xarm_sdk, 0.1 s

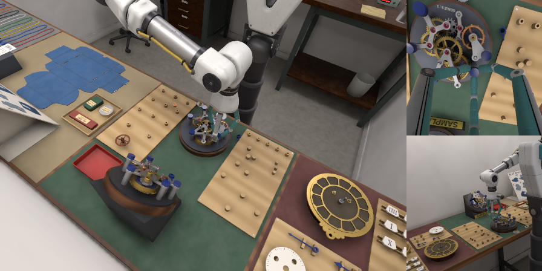R 367 25 939, 0 1 -100, 34 94 0, 18, tips 0 -15 200, 13 8 200, -14 7 200. Camera 827 175 1547, -56 -25 -79, -50 86 8
arm.set_servo_cartesian([367.5, 24.8, 939.3, 179.7, -0.2, 160.2])
arm.set_gripper_position(87)
arm.move_thumb(0.0, -15.2, 199.8)
arm.move_index(12.8, 8.3, 200.1)
arm.move_middle(-13.6, 7.3, 199.7)

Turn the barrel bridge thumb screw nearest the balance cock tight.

arm.set_servo_cartesian([367.8, 24.7, 938.7, 179.7, -0.3, 162.8])
arm.set_gripper_position(10)
arm.move_thumb(0.0, -9.6, 197.9)
arm.move_index(6.8, 3.8, 197.6)
arm.move_middle(-7.1, 4.3, 197.2)
